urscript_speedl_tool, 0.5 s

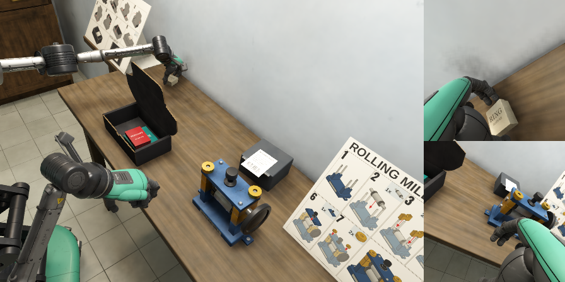R -140 603 418, -3 100 8, 85 -1 52, 62, tips 15 8 124, 23 85 126, 6 85 125, -10 41 66, -22 40 59. L -119 717 1121, -24 96 15, -55 -1 -84, 59, tips 15 -10 125, 24 -84 126, 6 -84 125, -10 -40 66, -22 -39 60. Base. Camera 1559, 5 69 72, 100 -7 0

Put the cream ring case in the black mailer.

speedl(in_tool([0.000, 0.000, 0.000, 0.00, 0.00, 0.00]), a=5) # right
rq_move(90) # right
set_thumb([0.000, 0.000, 0.000]) # right
set_index([0.000, 0.000, 0.000]) # right
set_middle([0.000, 0.000, 0.000]) # right
set_ring([0.000, 0.000, 0.000]) # right
set_little([0.000, 0.000, 0.000]) # right
speedl(in_tool([0.000, 0.000, 0.001, 0.00, 0.00, 0.00]), a=5) # left
rq_move(143) # left
set_thumb([0.000, -0.021, 0.000]) # left
set_index([-0.001, 0.020, 0.000]) # left
set_middle([0.000, 0.021, 0.000]) # left
set_ring([0.000, 0.000, 0.000]) # left
set_little([0.000, 0.000, 0.000]) # left
set_base([0.000, 0.000, 0.000])
